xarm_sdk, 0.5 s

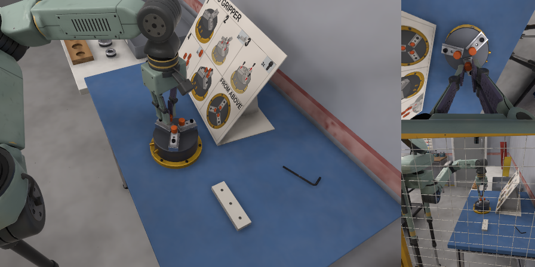R 590 125 122, 0 0 -100, -97 -25 0, 14. Camera 419 -334 601, 33 57 -75, 88 -47 4
arm.set_servo_cartesian([589.7, 125.0, 122.0, 179.9, -0.1, -75.8])
arm.set_gripper_position(102)

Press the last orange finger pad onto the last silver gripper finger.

arm.set_servo_cartesian([589.6, 125.0, 106.9, 180.0, -0.1, -75.9])
arm.set_gripper_position(0)
